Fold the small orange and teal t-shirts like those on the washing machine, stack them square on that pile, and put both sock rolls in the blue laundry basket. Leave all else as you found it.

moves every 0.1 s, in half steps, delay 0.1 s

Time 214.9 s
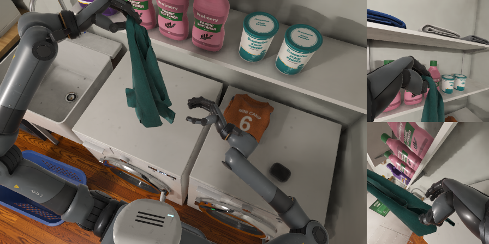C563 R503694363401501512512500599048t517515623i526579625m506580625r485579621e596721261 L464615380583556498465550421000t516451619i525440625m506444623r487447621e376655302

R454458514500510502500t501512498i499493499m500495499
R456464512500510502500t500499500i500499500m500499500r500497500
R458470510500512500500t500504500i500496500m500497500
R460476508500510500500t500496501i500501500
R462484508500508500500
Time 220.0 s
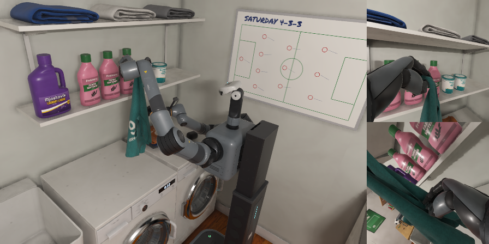C527 R456651573447500415415500553000t516550618i524554623m506558623r487555621e563708637 L445585565524556580567550445000t516451619i525440625m506444623r487447621e496625460

Ri499484493m500489496
hold
Rt505520489r500499500
Ri499484492r500499500
Rt505521488m500489495
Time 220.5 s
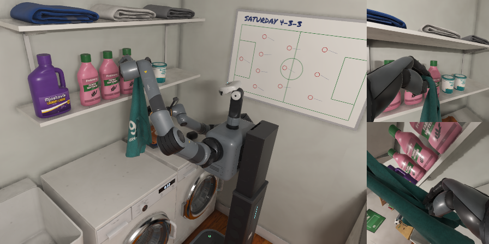C527 R456651573448500415415500552000t516550618i524554623m506558624r487553621e563708637 L445585565524556580567550445000t516451619i525440625m506444623r487447621e496625460

Rr500499500
hold
hold
hold
hold
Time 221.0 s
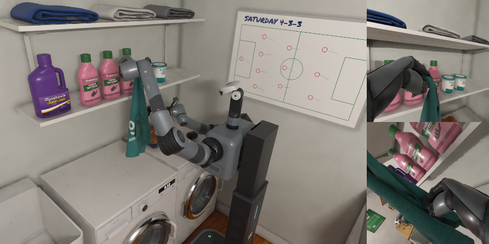C527 R456651573448500415415500552000t516550619i524554623m506558624r487552621e563708637 L445585565524556580567550445000t516451619i525440625m506444623r487447621e496625460

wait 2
R507496509506500500500 L500502500
R516490518511502501500 L499504498499500502500
R523484529517504501500 L499508498
R526482532520504503500 L499510498498498501500
R526480534521504502500 L499512498498498501500
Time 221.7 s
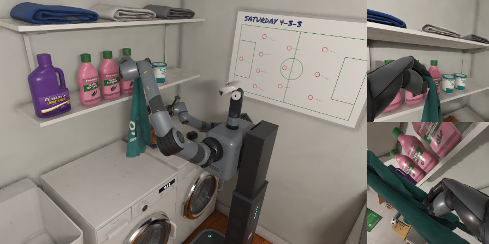C527 R459650577446506416416496554000t516550619i524554623m506558624r487552621e565705642 L445586565523556579566550445000t516451619i525440625m506444623r487447621e496626459

R526476534523504502500 L499512496497498503500
R526474532523506500500 L496514495497498503500
R526472532523508500500 L498516494497498505500
R527472530525508499500e526444538 L498518492497498505500
R525470530524508497500e525440537 L498518492497498505500
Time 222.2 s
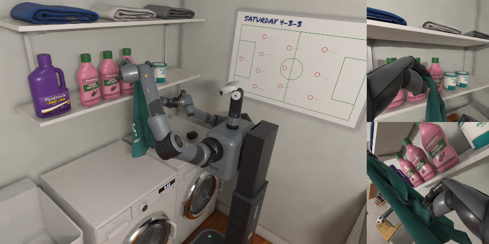C527 R467643587441524423419482556000t516550618i524554623m506558624r487552621e573691654 L444590564520559578566551445000t516451619i525440625m506444623r487447621e493631457

R525466530524508497500i499483492 L498518492497496503500
R525464528524506497500 L497520490497496503500
R525464528524508497500 L497520490499498504500
R522464527524508497500m500488495 L497520490499498504500
R519462524524508497500 L498518492497498505500
